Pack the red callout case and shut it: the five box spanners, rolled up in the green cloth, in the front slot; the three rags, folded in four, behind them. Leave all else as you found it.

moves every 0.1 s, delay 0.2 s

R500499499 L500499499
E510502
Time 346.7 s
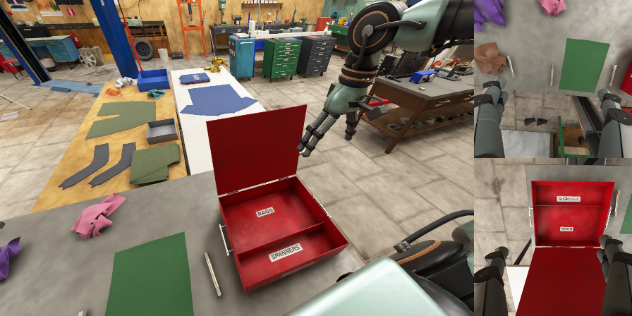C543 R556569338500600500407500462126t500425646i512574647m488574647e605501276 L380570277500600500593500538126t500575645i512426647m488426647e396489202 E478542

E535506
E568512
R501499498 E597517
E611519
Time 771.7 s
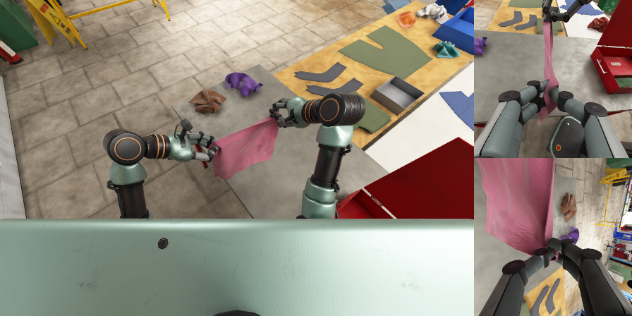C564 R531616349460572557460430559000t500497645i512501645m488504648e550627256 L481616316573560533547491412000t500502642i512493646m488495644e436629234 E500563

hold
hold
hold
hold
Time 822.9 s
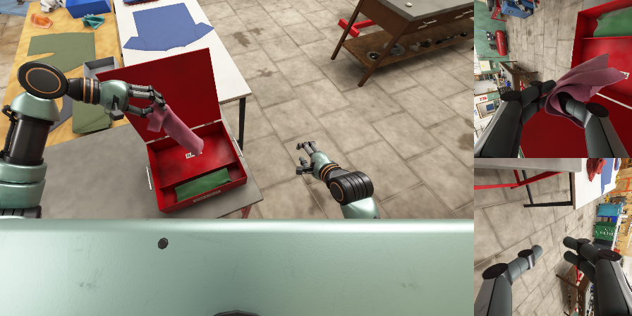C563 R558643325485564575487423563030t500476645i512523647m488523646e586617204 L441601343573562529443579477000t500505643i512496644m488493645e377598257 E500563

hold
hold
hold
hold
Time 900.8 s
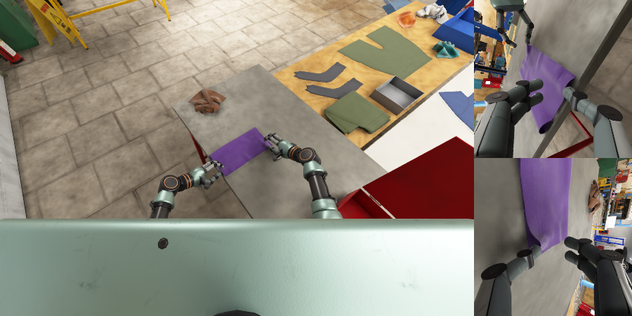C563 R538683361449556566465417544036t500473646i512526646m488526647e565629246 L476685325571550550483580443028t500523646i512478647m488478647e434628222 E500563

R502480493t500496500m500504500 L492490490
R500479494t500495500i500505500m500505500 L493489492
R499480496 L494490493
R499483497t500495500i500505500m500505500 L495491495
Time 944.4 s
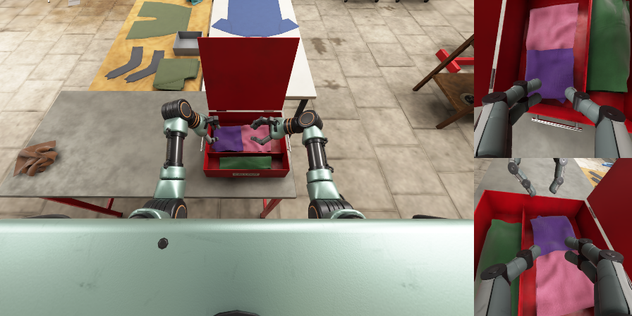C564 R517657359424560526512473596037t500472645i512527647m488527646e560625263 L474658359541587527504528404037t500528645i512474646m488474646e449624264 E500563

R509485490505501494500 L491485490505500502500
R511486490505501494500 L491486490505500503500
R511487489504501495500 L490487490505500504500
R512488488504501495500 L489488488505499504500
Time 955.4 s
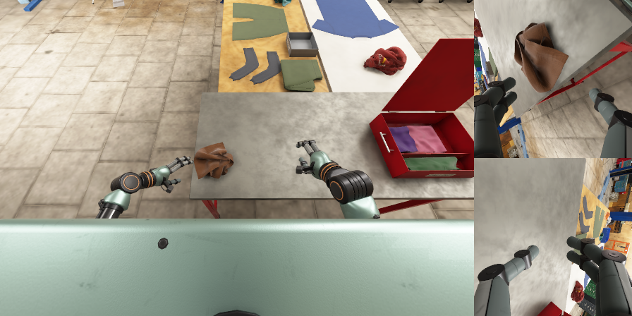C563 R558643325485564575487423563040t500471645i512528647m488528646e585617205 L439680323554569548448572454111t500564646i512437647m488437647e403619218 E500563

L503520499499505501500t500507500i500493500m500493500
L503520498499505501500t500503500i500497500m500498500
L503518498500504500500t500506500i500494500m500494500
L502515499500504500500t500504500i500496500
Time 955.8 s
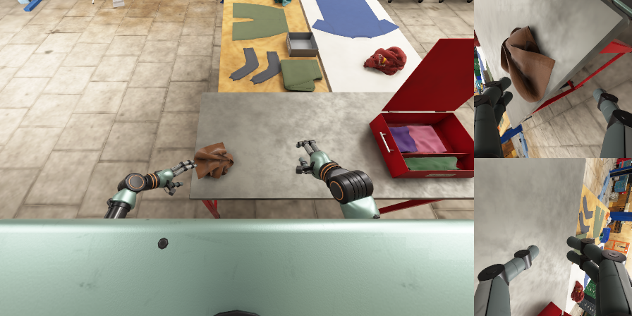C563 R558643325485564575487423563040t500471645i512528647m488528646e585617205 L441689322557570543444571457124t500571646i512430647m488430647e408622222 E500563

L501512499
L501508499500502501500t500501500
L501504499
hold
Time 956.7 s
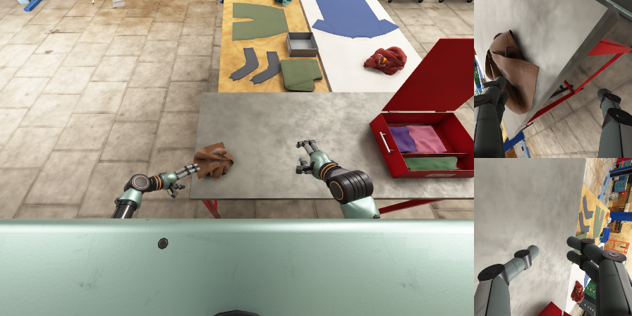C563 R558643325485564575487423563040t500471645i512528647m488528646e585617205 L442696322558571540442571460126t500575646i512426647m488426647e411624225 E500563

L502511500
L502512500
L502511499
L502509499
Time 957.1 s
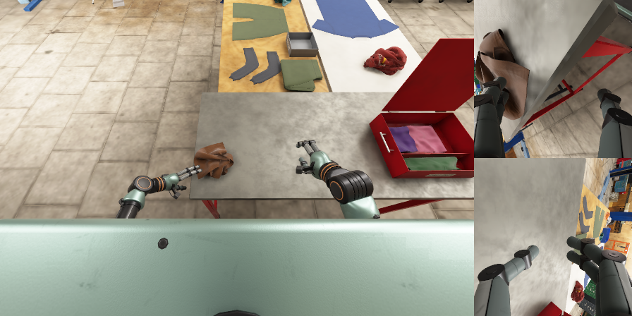C563 R558643325485564575487423563040t500471645i512528647m488528646e585617205 L443701322558570540442571460126t500575646i512426647m488426647e414625228 E500563

L501507500
L500504500
L500502499
hold
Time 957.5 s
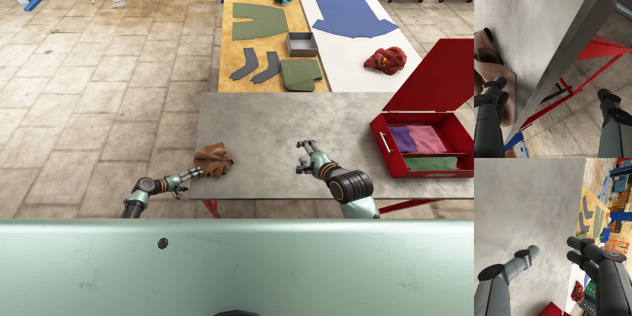C563 R558643325485564575487423563040t500471645i512528647m488528646e585617205 L443705322558571540442571460126t500575646i512426647m488426647e415626229 E500563

hold
L501500496
L501500493499499500500
L501499489i500502501m500502500
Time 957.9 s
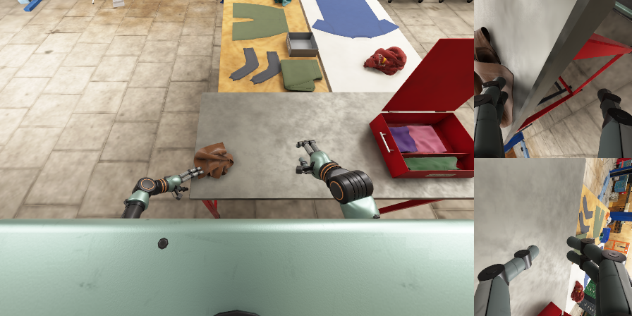C563 R558643325485564575487423563040t500471645i512528647m488528646e585617205 L443705322558570540442571460126t500575646i512425646m488425646e415626229 E500563

L501499485500499500500
L502500484
L502500485500498500500m500502501
L502500485i500503501
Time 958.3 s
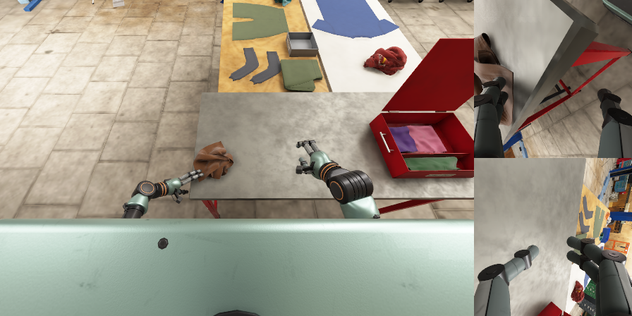C563 R558643325485564575487423563040t500471645i512528647m488528646e585617205 L444705317558570541443571459126t500575646i512425646m488425646e415625223 E500563

L503500484500499500500
L503500484500499501500
L502500484500498501500
L502500484500497500500m500503501
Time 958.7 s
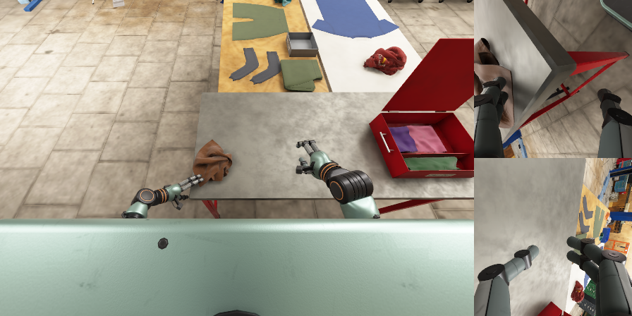C563 R558643325485564575487423563040t500471645i512528647m488528646e585617205 L445705310557570542444571458126t500575646i512425646m488425646e415623217 E500563

L503500485500497500500i500503501
L503500485500496500500
L503500484500496500500i500503501
L504500484500495500500
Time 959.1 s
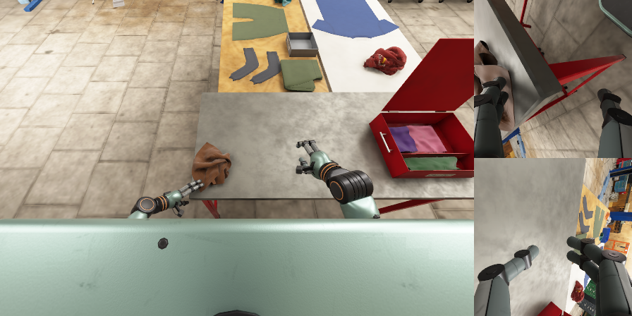C563 R558643325485564575487423563040t500471645i512528647m488528646e585617205 L446705304555570545445571456126t500575646i512426646m488426646e416621210 E500563

L504500484500495500500
L504500484500495500500
L504500485500495500500m500502501
L504500486499496501500
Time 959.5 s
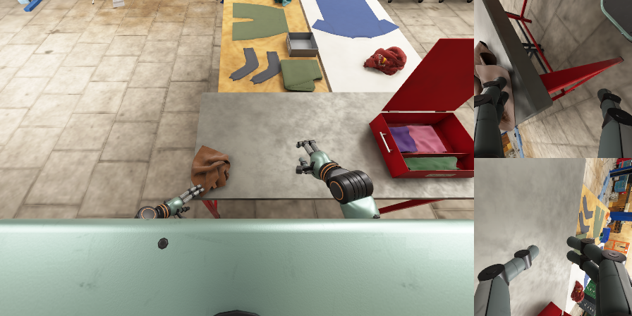C563 R558643325485564575487423563040t500471645i512528647m488528646e585617205 L447705297552570549449571452126t500575646i512426646m488426646e418618203 E500563

L503500488499497501500
L502500491500497500500
L502501493
hold
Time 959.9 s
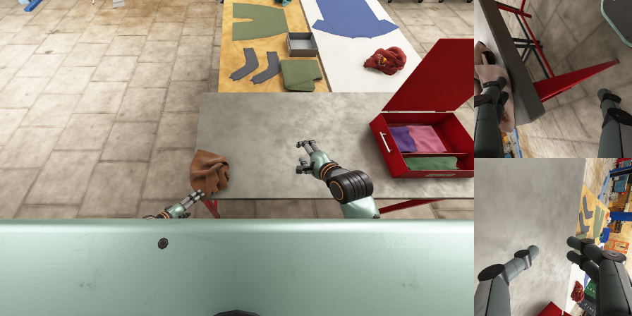C563 R558643325485564575487423563040t500471645i512528647m488528646e585617206 L448705292548571551452571448126t500575646i512426646m488426646e420616198 E500563

hold
hold
L501497498501498500500t500498501i500503501m500503501
L502494496502496499500t500491503i500507503m500507503
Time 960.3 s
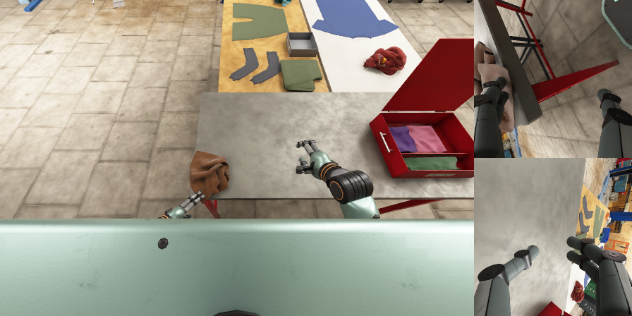C563 R558643325485564575487423563040t500471645i512528647m488528646e585617206 L449705291548570552453571448126t500575646i512426646m488426646e420616197 E500563

L503492497502495498500t500495500i500504500m500504500
L503493497502495498500i500503499
L503495497502496498500t500500498m500501498
L502495498503496498500t500498499i500502499m500502499
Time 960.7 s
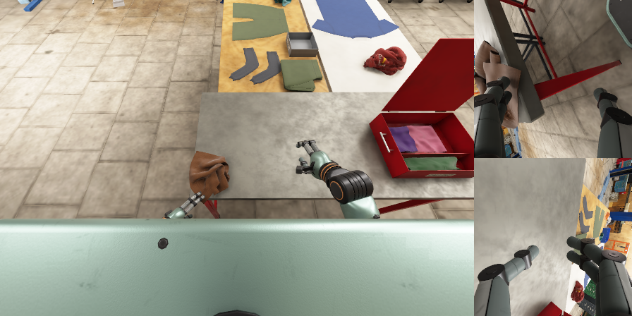C563 R558643325485564575487423563040t500471645i512528647m488528646e585617206 L450703290546568557457573447120t500569647i512432648m488432648e422614194 E500563

L503496498503496499500t500497499i500504499m500504499
L503497499502496499500t500496500i500504500m500504500
L503498500502496498500t500496500i500505500m500505500
L503498501502496498500t500497500i500505500m500505500
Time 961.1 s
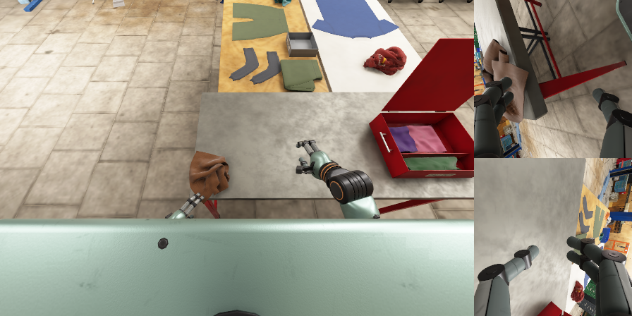C563 R558643325485564575487423563040t500471645i512528647m488528646e585617205 L451701289544565562462576447114t500566645i512436647m488435647e424613191 E500563

L503498501502496499500t500497500i500505500m500505500
L503498502502496499500t500496500i500505500m500505500
L503499503502496499500t500497500i500505500m500505500
L503499503502497498500t500494500i500505500m500505500
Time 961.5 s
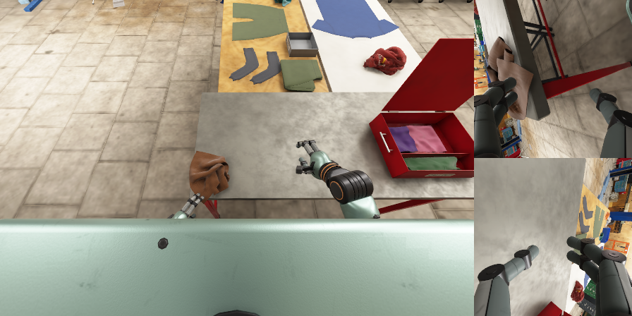C563 R558643325485564575487423563040t500471645i512528647m488528646e585617206 L452700289542562566467578447104t500562646i512441647m488441647e427613190 E500563

L503498503502497498500t500497500i500505500m500505500
L502499503502496499500t500494500i500505500m500505500
L502499502503496499500t500497500i500504500m500505500
L503498502503496499500t500494500i500505500m500505500
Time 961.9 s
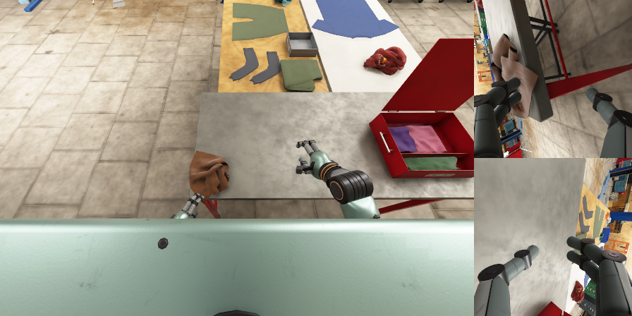C563 R558643325485564575487423563040t500471645i512528647m488528646e585617205 L453700291540559570472581448093t500557646i512447646m488447646e430613190 E500563

L503498503502496499500t500499500i500503500m500503500
L503498503503496499500t500491500i500509500m500508500
L502498503503496498500t500497500i500505500m500505500
L502498503503496498500t500493500i500505500m500505500
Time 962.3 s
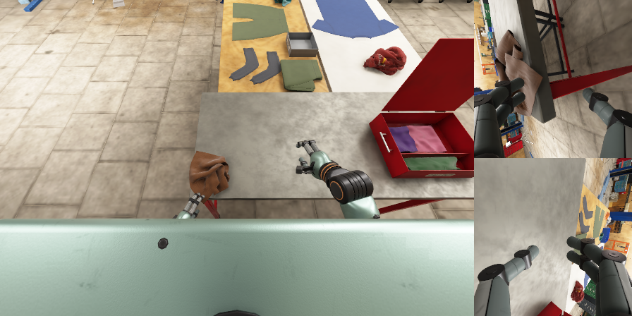C563 R558643325485564575487423563040t500471645i512528647m488528646e585617206 L455699292536556575476583450083t500552646i512452646m488452646e434613190 E500563

L502498504503497499500t500499500i500503500m500503500
L502497504503496499500t500491500i500509500m500509500
L502497503503496499500t500497500i500504500m500504500
L502498502502496499500t500496500i500505500m500505500
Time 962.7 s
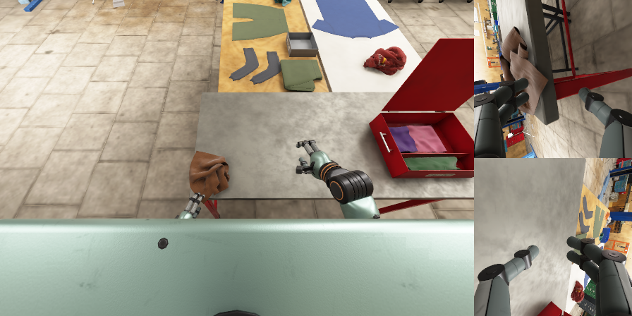C563 R558643325485564575487423563040t500471645i512528647m488528646e585617206 L456698294533551579480586453071t500546646i512458646m488458646e436613190 E500563

L502498503502497499500t500495500
L502498503502497499500i500505500m500505500
L502498503502497500500t500495500
L502498502501497500500t500495500i500505500m500505500
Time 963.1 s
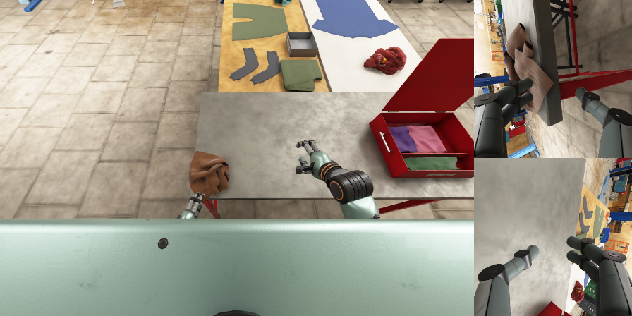C563 R558643325485564575487423563040t500471645i512528647m488528646e585617206 L456697295529548583484588455058t500539646i512464647m488464647e439614190 E500563

L502498502500497500500t500495500i500504500m500504500
L501498501500497500500t500495500i500505500m500505500
L501498501500498500500t500495500i500504500m500504500
L501498501500498500500t500495499i500504500m500504500
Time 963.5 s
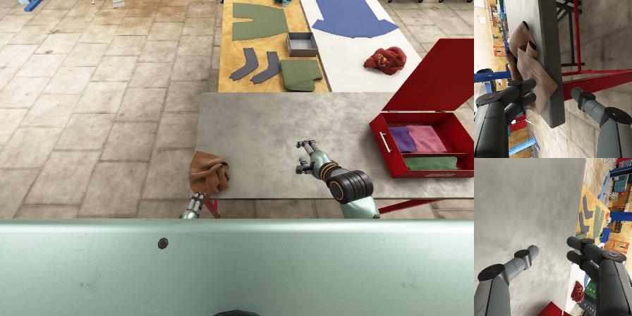C563 R558643325485564575487423563040t500471645i512528647m488528646e585617205 L457697296525547585486588455047t500534646i512469647m488469647e442613190 E500563

L501498501500498500500t500486497i500510498m500510498
L501498500500498500500t500495500i500505500m500505500
L501499500500498500500t500497500i500504500m500504500
L501498500500498500500t500498500i500502500m500502500
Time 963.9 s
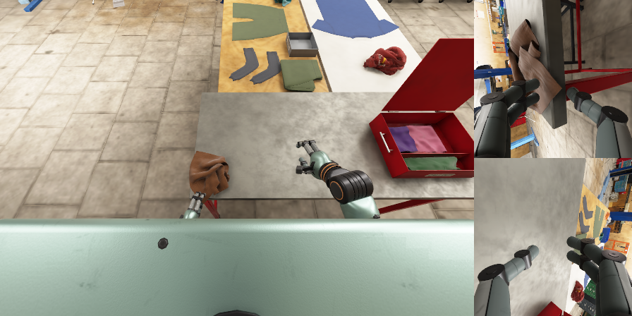C563 R558643325485564575487423563040t500471645i512528647m488528646e585617206 L458696296523547585488588455030t500524644i512477646m488476646e444613190 E500563

Lt500488497i500509498m500509498
L500498500t500486495i500510497m500510497
L499498500500499500500t500481492i500514495m500514495
L500497499t500480492i500512496m500512496
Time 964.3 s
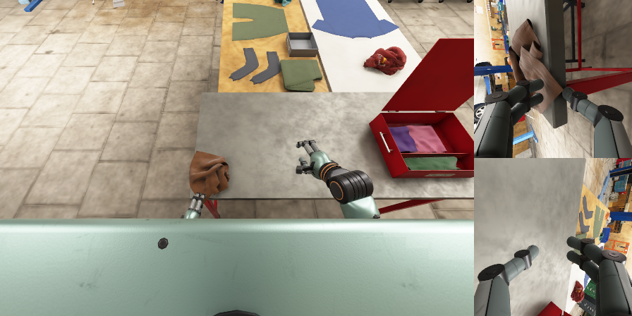C563 R558643325485564575487423563040t500471645i512528647m488528646e585617206 L458696296521548586489588454020t500520644i512483645m488482645e445612189 E500563

L500496499501499500500t500479491i500511497m500510497
L500496498t500476489i500512496m500512496
Lt500474488
L499497497i500511496m500511496
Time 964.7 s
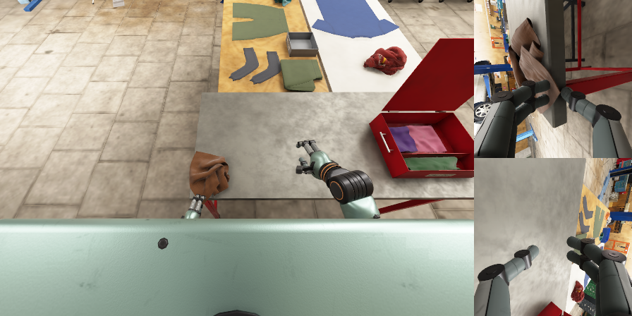C563 R558643325485564575487423563040t500471645i512528647m488528646e585617205 L458696296519547586490588454015t500521645i512489643m488489643e446612189 E500563

L499496497
L499495497i500511496
Lt500472487
Lm500510496
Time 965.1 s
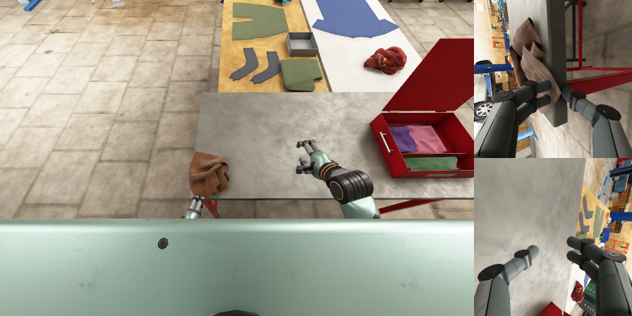C564 R558643325485564575487423563040t500471645i512528647m488528646e585617205 L458695295520547586490588454014t500522646i512491643m488491643e446612188 E500563

Li500510496
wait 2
L499497496
L499497495t500470486
L499497494
L499497493
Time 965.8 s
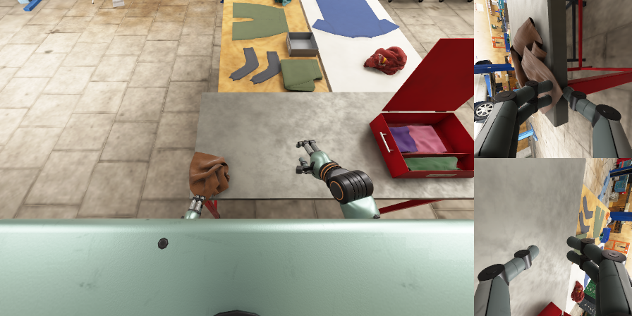C564 R558643325485564575487424563040t500471645i512528647m488528646e585617205 L458695295520547586490588454013t500522646i512492643m488492643e446612188 E500563

hold
L499497492i500510496
hold
L500497492m500510496
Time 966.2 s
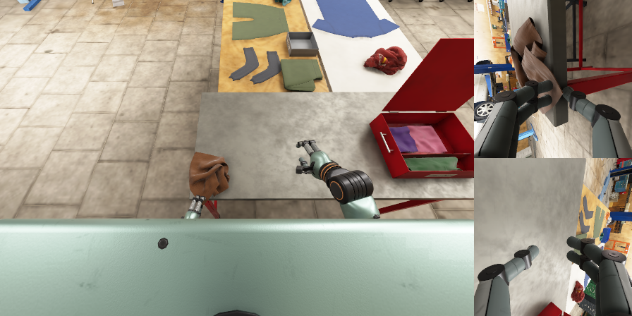C564 R558643325485564575487424563040t500471645i512528647m488528646e585617205 L458695295520546586490589455013t500522646i512492643m488492643e446612187 E500563

hold
L499496492
hold
Lt500481491i500509497m500509497
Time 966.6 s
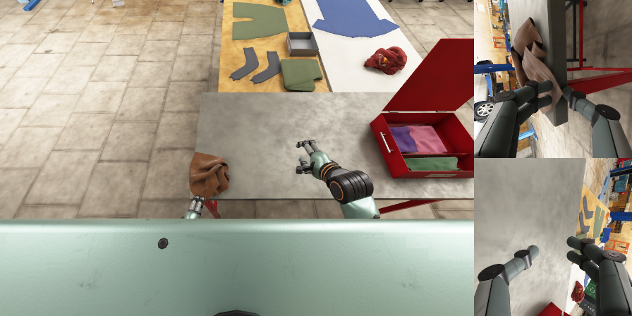C564 R558643325485564575487424563040t500471645i512528647m488528646e586617204 L458694294520546586490589455001t500512643i512494642m488494642e446611187 E500563

L500501499499499500500i500509497m500509497
Lt500487494i500510497
Lt500486493i500511496m500510496
hold
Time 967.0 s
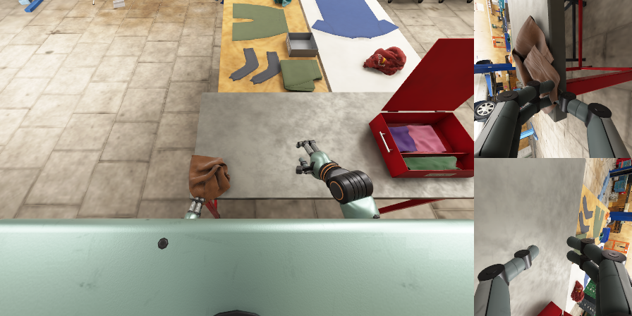C563 R558643326485564575487423563040t500471645i512528647m488528646e585617206 L458694294519547586490588454000t500505641i512494643m488495643e446610187 E500563

Li500512495m500511496
Lt500485492
Rt500496500i500504500m500504500 Lm500512495
R499500502499500502500t500495500i500505500m500505500 L499497501i500513494
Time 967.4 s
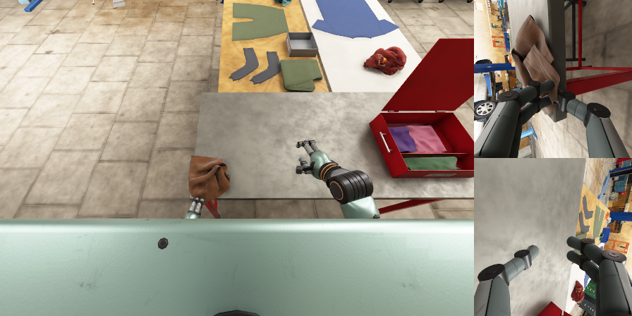C563 R558643326485564575487423563040t500471645i512528647m488528646e585617206 L458694294519547586490588454000t500505641i512494644m488495643e446610187 E500563

R498500504498500504500 L499493501499500499500
R497500506497500505500 L500489501499501497500t500484491m500512494
R497500507496499507500 L500485501499501497500
R496500507495499508500 L500484501498500497500
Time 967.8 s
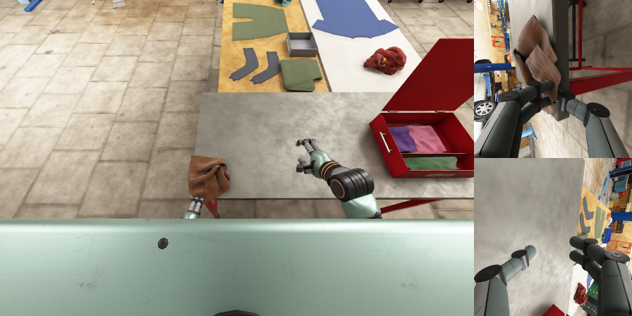C563 R557643327481565573491424565049t500466645i512532647m488532646e587617208 L458691294520547586491588453000t500504642i512494644m488495644e446609186 E500563

R497501507495500508500 L501484502498500497500i500514494
R496500508496500508500 L501484503498500496500
R496500508496499508500 L500484503498500496500m500513494
R496501507496499508500 L500484503498501495500
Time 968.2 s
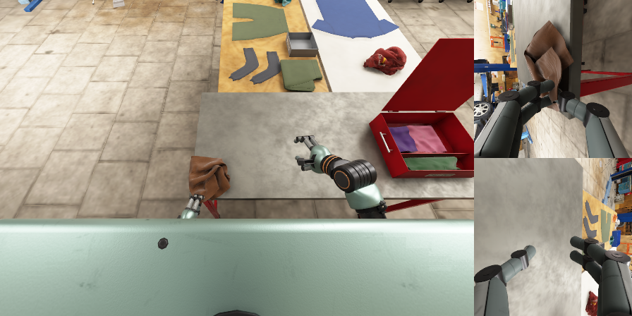C563 R555643330473567569499428570049t500466645i512533647m488532646e592617215 L458684295523549584495587451000t500504642i512494644m488495644e446607183 E500563

R496501507495499508500 L501485504498501495500
R496500508495499508500 L502484505498500495500
R496500508496500508500 L502482507497500494500
R497500508496500508500 L502481509497501493500
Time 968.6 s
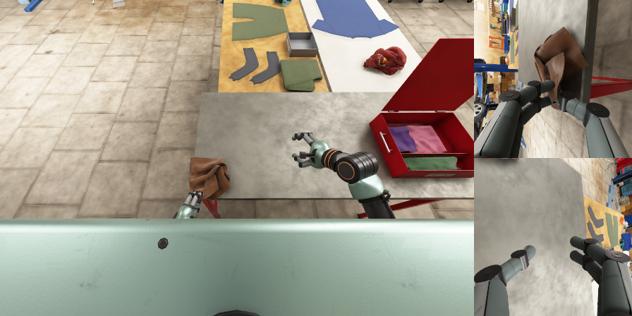C563 R554644333464568564507434575049t500466645i512533647m488532646e596617221 L459678296527550583501586448000t500504642i512495644m488495644e445605182 E500563

R496500507496499508500 L503480510497501492500
R496501507496499508500 L504478513496501492500
R496501507495500508500 L504476515495501491500
R496500508495500508500 L505473519495501490500
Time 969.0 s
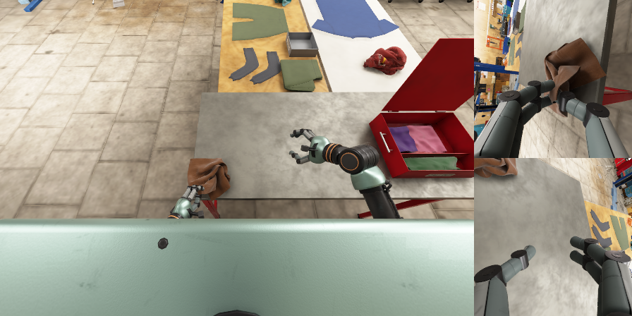C563 R552644336455567559514440579049t500466645i512533647m488533646e597618226 L461669301533551579509582444000t500504642i512495644m488496644e443606182 E500563

R496500508496499508500 L507471522495501489500
R496501507496499508500 L508471524494501489500
R497501507496500508500 L508471524494501489500
R496500507496500508500 L508471524495501488500t500484491
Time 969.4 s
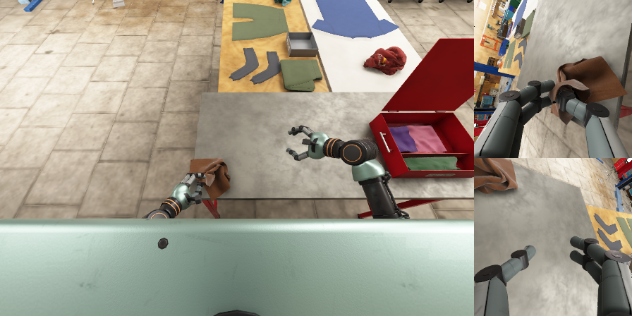C563 R550645340446565554520447583049t500466645i512533647m488533646e597619231 L464657310542552574520575437000t500504642i512495644m488496644e441612188 E500563

R496500507496499508500 L508471523495501488500
R496500507496499508500 L508471523494501489500
R496500507495500508500 L509471523494501489500t500484491
R496501507495500508500 L510470523494501488500i500514493
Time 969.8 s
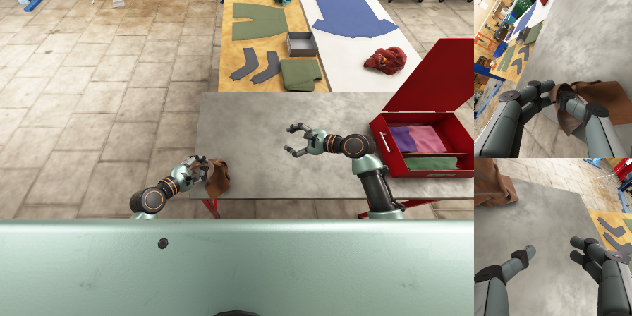C563 R549645343438561550526456586049t500466645i512533647m488533646e596619236 L468645320552550569531565430000t500504642i512494644m488496644e437620200 E500563

R496501507496499508500 L510470522494501488500
R496500506496499508500 L510470522494501488500i500515493
R497500506496500508500 L511470521495501488500
R497501506496500508500 L511470522495501488500
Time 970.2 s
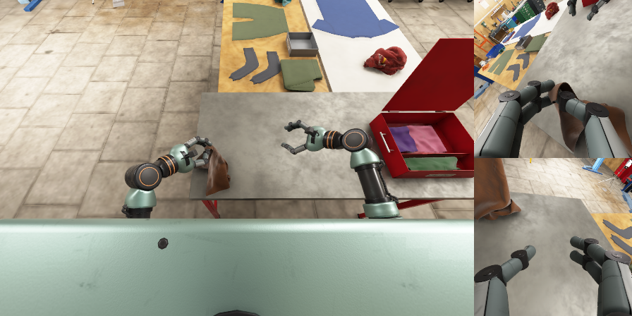C563 R547646346431556545530465589049t500466645i512533647m488533646e593621241 L473632330561547564540551424000t500504642i512494644m488496644e435626216 E500563

R496500506496499508500 L511471521494502488500
R496500506495499508500 L512471522494502488500
R496500507496500508500 L512472523494501489500
R496501507496500508500 L512472522495501489500t500484491m500513494
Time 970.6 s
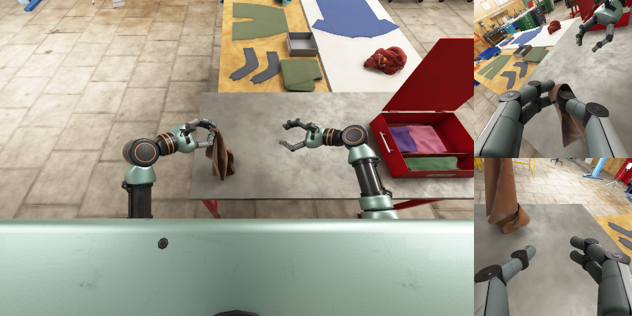C563 R546646349424550541533475591049t500466645i512533647m488533646e591621246 L479619340570540559546537419000t500504642i512495644m488496644e436629234 E500563

R496501506496500508500 L513471522495501488500
R496501506495500508500 L513472522494501488500
R496501506495499508500 L513474522494501489500t500483490m500514493
R496500507496499508500 L513473523495501489500
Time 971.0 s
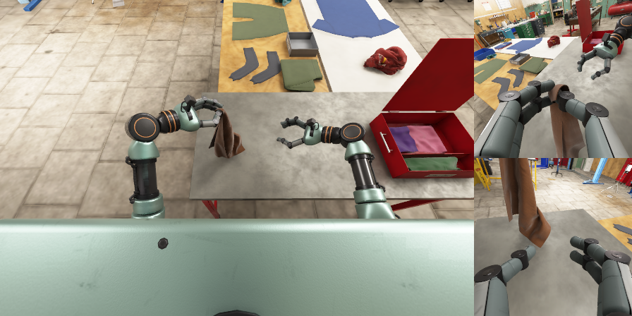C564 R544647352418543538535485592049t500466645i512533647m488533646e588622250 L485607350577533554550521416000t500504642i512494645m488496644e439629250 E500563

R496500506496500508500 L514473522495501488500
R497500505496500507500 L513477519495500490500
R497500504497499506500 L511479517496500491500
R497499503498499504500 L508484512497501493500
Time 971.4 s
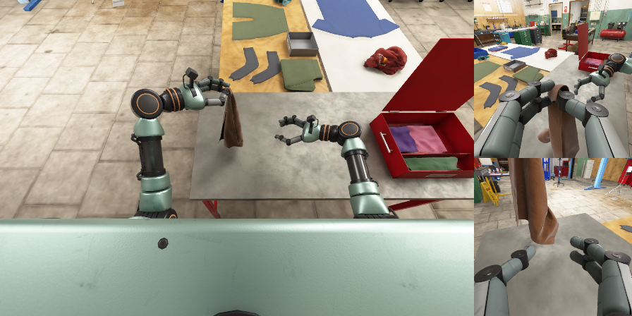C564 R542647355413535535536496593049t500466645i512533647m488533646e586622255 L491596360583524551551505414000t500504642i512494645m488496644e444625263 E500563

R497500502498500503500 L505489508498501495500
L502494503
L500497500
hold
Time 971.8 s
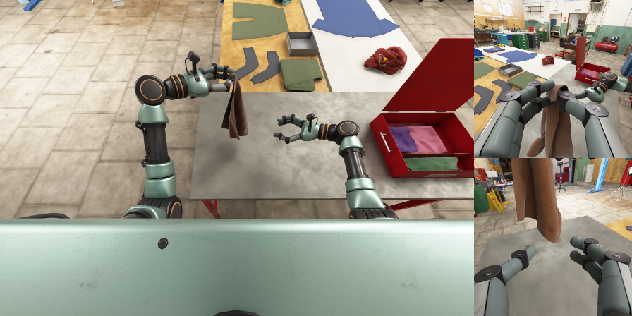C564 R541648357411531533535500594049t500466645i512533647m488533646e585621258 L494592364585520549550499414000t500504642i512494645m488496644e446623268 E500563

hold
R500499499
hold
hold
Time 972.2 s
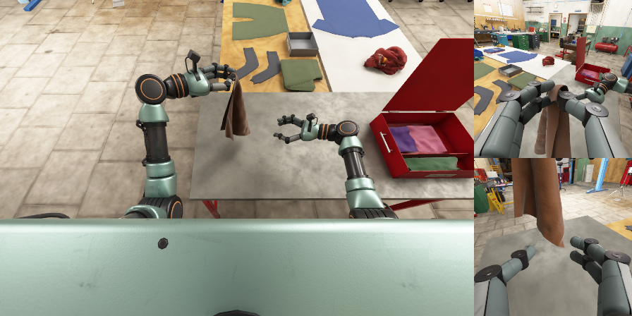C564 R541648357411531533535500594049t500466645i512533647m488533646e585621258 L494591364585520549551499414000t500504642i512494645m488496644e446623268 E500563

hold
hold
hold
hold
